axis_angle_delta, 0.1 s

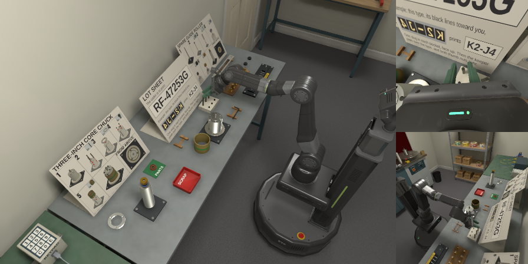R 714 47 115, 61 35 -71, 50 -87 0, 26. Base. Camera 83 1158 1293, 34 -55 -76, -85 -52 0

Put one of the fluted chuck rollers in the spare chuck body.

position: 0.6 0.1 -2.3; rotation: 0.08 -0.78 -0.62 0.2
